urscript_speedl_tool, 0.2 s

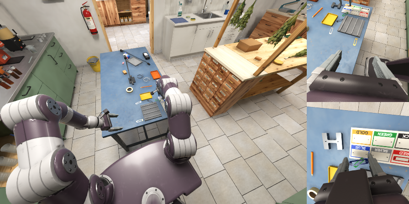R 81 777 657, 11 97 23, 60 12 -79, 59. L -247 662 318, 58 73 36, 45 9 -89, 94. Camera 845, 0 80 60, 100 0 0

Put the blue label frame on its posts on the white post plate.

speedl(in_tool([0.053, 0.016, 0.071, -0.46, -0.01, 0.84]), a=5) # right
rq_move(105) # right
speedl(in_tool([0.000, 0.000, 0.000, 0.00, 0.00, 0.00]), a=5) # left
rq_move(0) # left
